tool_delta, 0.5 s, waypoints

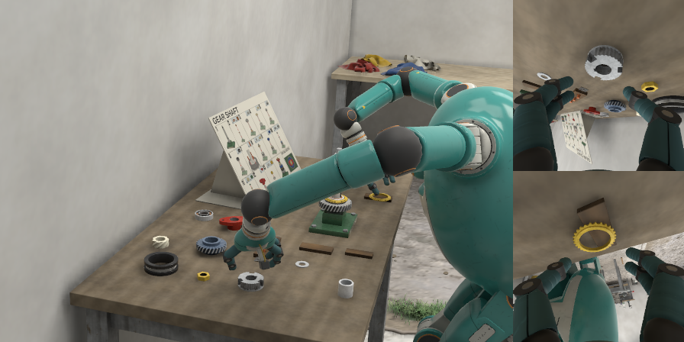R 412 714 2023, 52 82 -26, 56 -9 82, 79, tips 0 -49 145, 12 47 146, -12 47 146. L 14 708 1448, -4 81 59, -97 12 -22, 72, tips 0 45 145, 12 -44 147, -12 -44 147. Camera 766, 1 32 95, 100 -3 0

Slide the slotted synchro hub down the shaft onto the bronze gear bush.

R500500500500500500501t500500500i500500500m500500500 L521507526499499501494t500496500i500503500m500503500
